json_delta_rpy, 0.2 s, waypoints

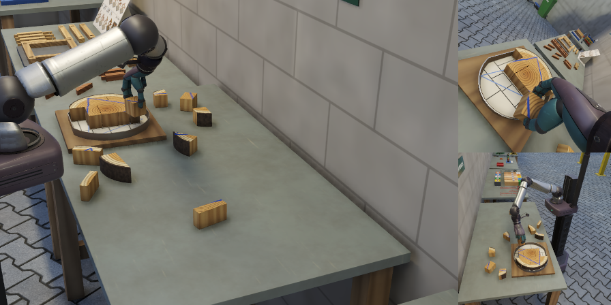R 575 318 126, 1 -2 -100, -2 100 -2, 49, tips 15 13 124, 24 77 125, 7 77 125, -10 42 56, -22 41 51. Base. Camera -403 -1414 892, 56 71 -44, 79 -62 1

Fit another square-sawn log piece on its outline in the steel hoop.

{"arm": {"position": {"x": -41.1, "y": 22.2, "z": -0.5}, "rotation": {"roll": 0.8, "pitch": 0.6, "yaw": 30.1}, "grip": 0.36, "thumb": {"thumb_x": 1.9, "thumb_y": 26.5, "thumb_z": -5.1}, "index": {"index_x": -1.4, "index_y": -13.9, "index_z": -2.2}, "middle": {"middle_x": -0.4, "middle_y": -12.9, "middle_z": -3.2}, "ring": {"ring_x": -0.2, "ring_y": 0.2, "ring_z": -0.2}, "little": {"little_x": 0.6, "little_y": -0.5, "little_z": 0.4}}, "base": {"forward": 0.0, "left": -0.1, "turn_left": 0.0}}
